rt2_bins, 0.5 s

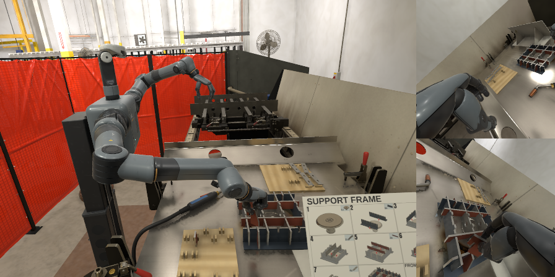R 573 -449 165, 12 6 -99, 85 51 14, 0, tips 22 41 121, 25 59 124, 6 44 74, -13 40 66. L 515 240 485, 0 -1 -100, -92 39 0, 45, tips 17 -16 123, 26 -78 125, 6 -77 125, -15 -78 121. Base. Camera 315 -1128 714, 14 93 -34, 98 -17 -5

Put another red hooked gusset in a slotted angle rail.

0 158 114 128 131 124 55 254 128 128 128 128 128 128 128 128 128 128 128 128 128 128 128 128 128 128 136 128 128 128 128 128 128 128 128 128 128 128 128 128 128 128
